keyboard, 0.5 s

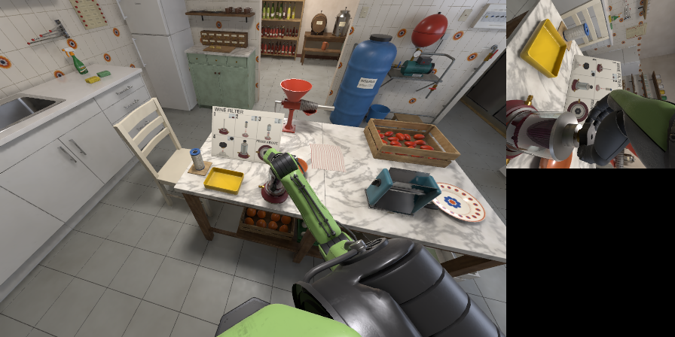R 111 545 530, 49 74 46, -68 -1 73, 35, tips 17 22 124, 24 71 125, 6 72 125, -10 41 58. Base. Camera 1566, 0 73 68, 100 0 0

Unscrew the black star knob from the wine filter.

> r1 w1 k8 e15 j10 z9 thumb 2 -20 4 index 0 11 1 middle 0 12 3
